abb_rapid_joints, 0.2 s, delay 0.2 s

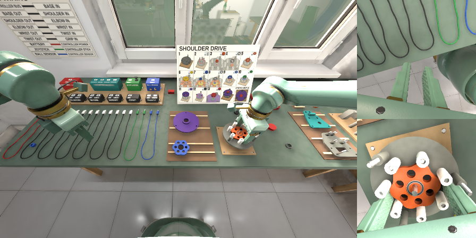R joints 119 54 -121 114 -114 82 -56, 485 -268 66, -1 0 -100, 100 0 -1, 77. L joints 106 73 -86 130 -125 114 -11, 416 304 158, 0 0 -100, -52 -85 0, 20. Torso joints 190. Base. Head 0 51. Camera 212 0 495, 63 0 -78, 0 -100 0
T_ROB_R: MoveAbsJ [119.2,53.9,-120.9,113.7,-113.6,81.7,-55.6], vmax, fine, tool0;
T_ROB_R: g_MoveTo 76.9;
T_ROB_L: MoveAbsJ [106.3,72.6,-86.4,130.3,-125.0,114.3,-11.4], vmax, fine, tool0;
T_ROB_L: g_MoveTo 19.8;
Set_torso [189.5];
Set_base [0.0,0.0,0.0];
Set_head [0.0,51.0];

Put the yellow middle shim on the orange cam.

T_ROB_R: MoveAbsJ [123.8,54.8,-119.7,114.9,-111.3,86.5,-58.3], vmax, fine, tool0;
Set_base [-0.1,0.0,0.0];
